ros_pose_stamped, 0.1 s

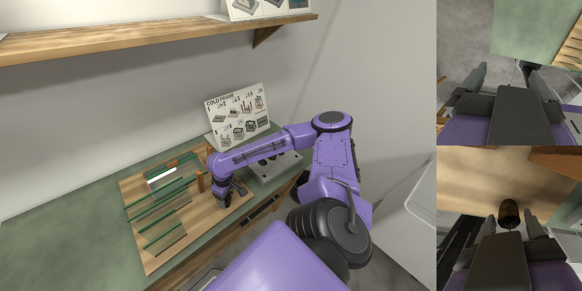R 329 -250 72, -14 -5 -99, 37 -93 0, 63. L 400 441 380, 0 0 -100, 0 -100 0, 94. Base. Head -37 46. Camera 115 -48 685, 56 -42 -72, -60 -80 0
right_pose: {position: {x: 0.3295, y: -0.2504, z: 0.0725}, orientation: {x: 0.979, y: 0.190, z: -0.073, w: 0.013}}
right_gripper: {position: 0.0629}
left_pose: {position: {x: 0.4002, y: 0.4407, z: 0.3796}, orientation: {x: 1.000, y: 0.000, z: 0.000, w: 0.000}}
left_gripper: {position: 0.0940}
base: {forward: 0.0000, left: 0.0000, turn_left: 0.000}
head: {pan: -0.644, tilt: 0.800}

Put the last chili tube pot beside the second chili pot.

right_pose: {position: {x: 0.3297, y: -0.2502, z: 0.0691}, orientation: {x: 0.979, y: 0.189, z: -0.071, w: 0.012}}
left_pose: {position: {x: 0.4002, y: 0.4407, z: 0.3801}, orientation: {x: 1.000, y: 0.000, z: 0.000, w: 0.000}}
